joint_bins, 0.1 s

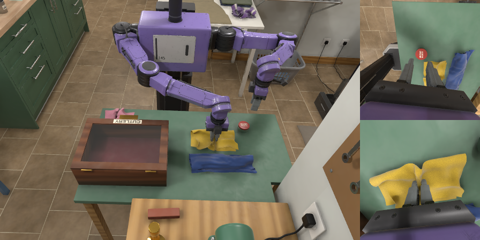R joints 82 -23 84 47 -63 -99 101, 458 199 14, 0 1 -100, -1 100 1, 11. L joints 89 90 103 125 -39 -124 -21, 381 367 161, 0 0 -100, 99 -17 0, 34. Torso joints 747. Base. Camera 1200 9 931, -68 2 -73, -1 100 4

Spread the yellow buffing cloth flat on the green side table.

131 129 129 131 131 126 130 16 128 128 128 129 128 128 128 91 128 128 128 128
